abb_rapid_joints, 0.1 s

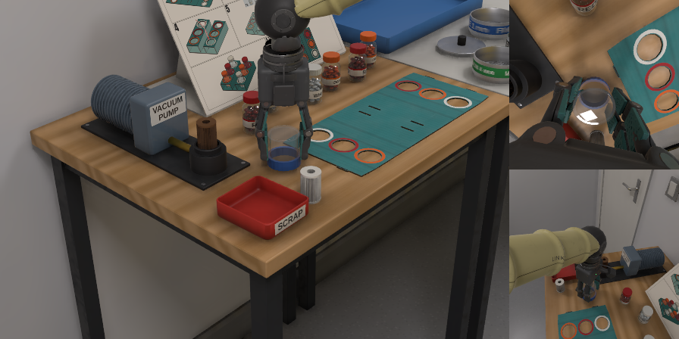R joints 115 18 48 82 -58 -64 -90, 857 -51 40, 0 0 -100, -67 -74 0, 52. Torso joints 582. Camera -9 778 697, 65 -57 -51, -67 -74 -3
MoveAbsJ [115.5,17.6,48.3,81.6,-57.8,-64.0,-90.4], vmax, fine, tool0;
g_MoveTo 52.3;
Set_torso [582.4];

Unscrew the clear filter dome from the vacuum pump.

MoveAbsJ [115.2,17.6,48.1,81.7,-58.0,-63.5,-90.3], vmax, fine, tool0;
g_MoveTo 42.7;
